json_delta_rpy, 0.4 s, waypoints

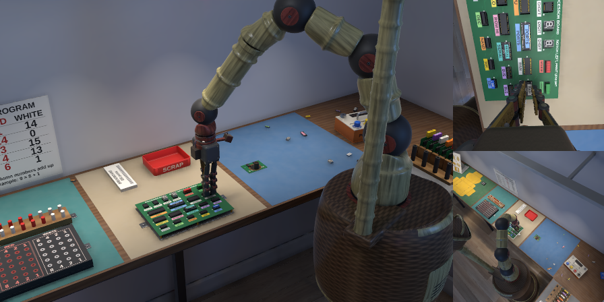R 524 217 43, 0 0 -100, 96 -27 0, 14. Base. Camera -520 1213 990, 60 -63 -49, -73 -69 -1

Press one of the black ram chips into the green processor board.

{"arm": {"position": {"x": -0.2, "y": 0.0, "z": 0.3}, "rotation": {"roll": -0.1, "pitch": 0.0, "yaw": 0.0}, "grip": 0.22}, "base": {"forward": -0.1, "left": 0.0, "turn_left": 0.0}}
